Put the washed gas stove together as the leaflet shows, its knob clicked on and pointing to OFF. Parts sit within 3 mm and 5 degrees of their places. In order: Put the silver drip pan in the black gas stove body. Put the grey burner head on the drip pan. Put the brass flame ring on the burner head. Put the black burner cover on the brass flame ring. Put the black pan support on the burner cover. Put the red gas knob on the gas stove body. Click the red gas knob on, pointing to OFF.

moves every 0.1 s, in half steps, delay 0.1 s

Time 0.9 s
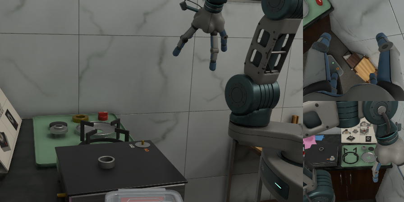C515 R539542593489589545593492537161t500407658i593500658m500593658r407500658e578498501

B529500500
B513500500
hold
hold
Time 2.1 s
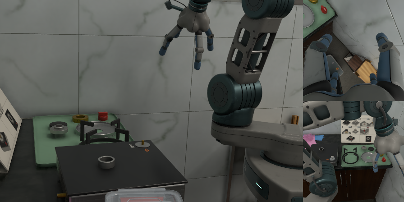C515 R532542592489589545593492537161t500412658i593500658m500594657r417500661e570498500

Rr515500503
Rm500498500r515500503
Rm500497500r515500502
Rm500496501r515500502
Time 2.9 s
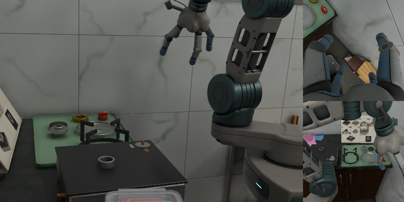C515 R532542592489589545593492537156t500413658i593500658m500588658r450500665e570498500

R490500497503498500500r515500498
R476502492506496502500r515500498
R455506483514492505500r515500497
R438510475519488508500r514500496
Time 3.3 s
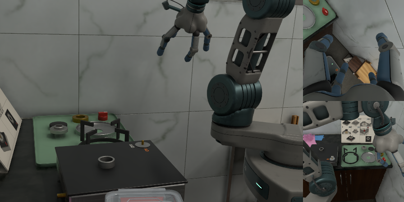C515 R527542591486586549592492539156t500413658i593500658m500587657r467500663e572498498

R423514468523484510500r514500496
R415520466523478513500r514500495
R413524468522476514500r514500495
R415528469522474514500r513500494
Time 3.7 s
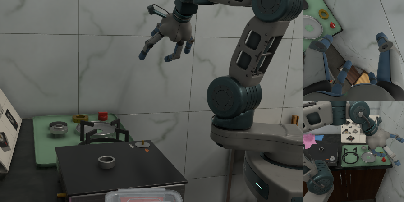C515 R510546585472576559586492551156t500413658i593500658m500587657r483500658e576499493

R415532469522474517500r513500493
R419534470519472518500r513500493
R422538470515472517500r512500492
R421544471511470516500r512500492
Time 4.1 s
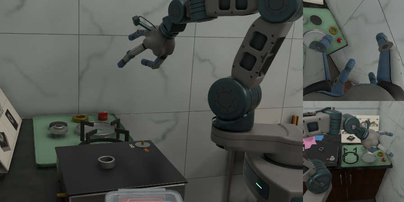C515 R492553578453563562576493565156t500413658i593500658m500587657r498500650e577499494

R418550472504470511500r512500491
R421552474498470506500r511500491
R424556477491468498500r511500490
R430560479487470490500r510500490
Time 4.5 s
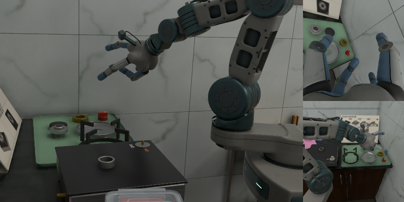C515 R474564572438561549560496580156t500413658i593500658m500587657r511500640e569496503

R438566482484472485500r510500490
R447572484484474482500r507500491
R459576488485480481500r505500493
R471576492488486483500r503500495
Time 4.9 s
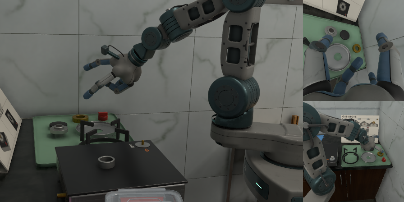C515 R463579568440574531545499589156t500413658i593500658m500587657r521500629e555495515

R481564495490492487500r502500495
R491550498495494491500r501500495
R496530499
R500516500r501500496
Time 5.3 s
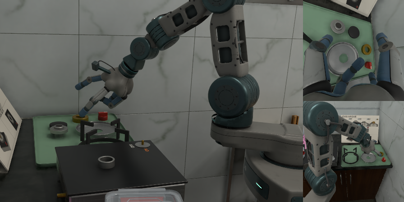C515 R460590568444579525540500591156t500413658i593500658m500587657r523500624e546496522

Rr501500495
R502502501r501500495
Rr501500495
Rr501500495
R500500500r501500495
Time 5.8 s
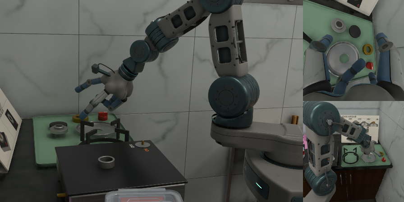C515 R460591568444579525540500591156t500413658i593500658m500587657r524500618e546496522

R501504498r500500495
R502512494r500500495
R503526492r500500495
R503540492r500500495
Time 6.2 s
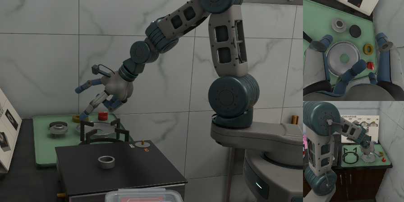C515 R460593567444579525540500591156t500413658i593500658m500587657r524500612e545497522

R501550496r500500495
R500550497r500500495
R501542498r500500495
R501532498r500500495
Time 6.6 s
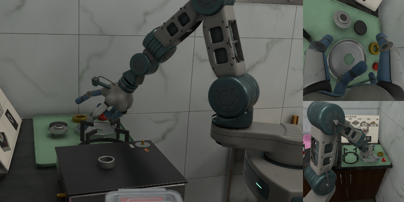C515 R461603566444579525540500591156t500413658i593500658m500587657r524500606e539499526

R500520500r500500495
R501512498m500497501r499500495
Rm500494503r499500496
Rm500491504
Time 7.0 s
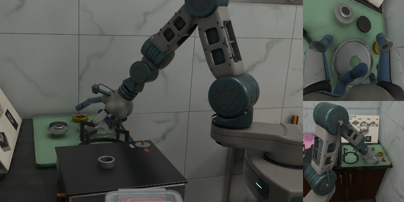C515 R461607566444579525540499591159t500413658i593500658m500590656r524500600e537500527

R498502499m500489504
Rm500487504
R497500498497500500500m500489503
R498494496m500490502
